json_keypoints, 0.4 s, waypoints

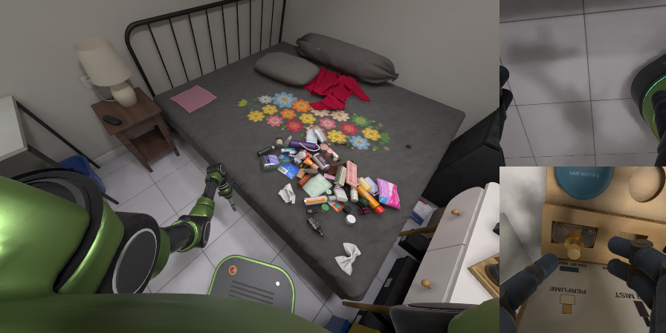R 230 -921 365, 9 -3 -100, 67 74 4, 45, tips 0 -32 146, 12 31 147, -12 30 147. L 483 246 -6, 5 0 -100, -69 -73 -3, 126, tips 0 75 145, 12 -74 147, -12 -74 147. Base. Camera 102 15 947, 55 14 -82, 25 -97 0
{"right": {"points": [219.3, -917.9, 484.8, 208.0, -945.6, 364.1, 251.8, -897.2, 366.6], "thumb": [0.0, -31.6, 145.5], "index": [11.5, 31.2, 146.7], "middle": [-11.5, 30.4, 146.8]}, "left": {"points": [477.2, 246.3, 113.4, 432.8, 193.5, -9.0, 533.2, 299.5, -3.9], "thumb": [0.0, 75.2, 145.4], "index": [11.5, -74.1, 146.5], "middle": [-11.5, -74.1, 146.5]}, "base": [0.0, 0.0, 0.000]}

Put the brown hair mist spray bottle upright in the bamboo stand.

{"right": {"points": [274.8, -808.1, 486.6, 248.9, -841.1, 368.1, 286.9, -776.5, 365.5], "thumb": [0.0, -36.7, 145.1], "index": [11.5, 35.7, 146.6], "middle": [-11.5, 34.9, 146.5]}, "left": {"points": [477.4, 246.3, 113.2, 433.1, 193.4, -9.2, 533.4, 299.5, -4.1]}, "base": [0.0, -0.2, 0.000]}
